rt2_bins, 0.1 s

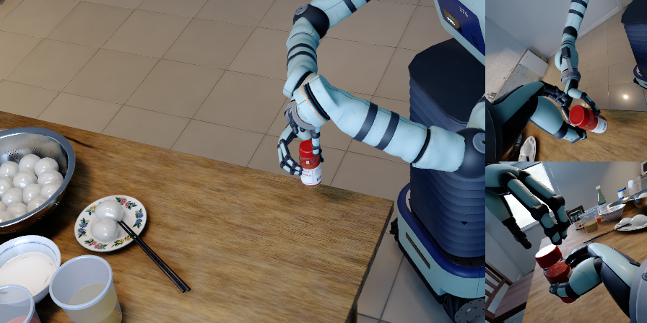R 602 167 115, -13 93 -34, 99 14 0, 36, tips 13 13 104, 17 62 105, 3 62 105. L 599 172 188, 3 0 -100, 0 100 0, 61, tips 13 -3 105, 18 -76 106, 3 -76 105. Camera 965 1173 1188, -16 -70 -70, -93 35 -14

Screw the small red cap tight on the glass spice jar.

0 128 128 128 128 128 128 190 128 128 128 128 128 128 128 128 128 128 128 133 128 128 128 63 128 128 128 128 128 128 128 128 128
